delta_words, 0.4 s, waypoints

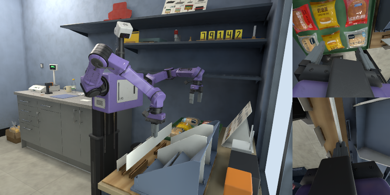R 57 363 921, -1 100 0, 88 1 -48, 4. L 375 247 1317, -1 100 1, -74 0 -67, 94. Base. Camera 1359, 1 17 98, 100 -3 0

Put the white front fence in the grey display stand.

R right 44 down 5 near 24 tipaway 0 close 3 L left 1 tipaway 0 B501500501
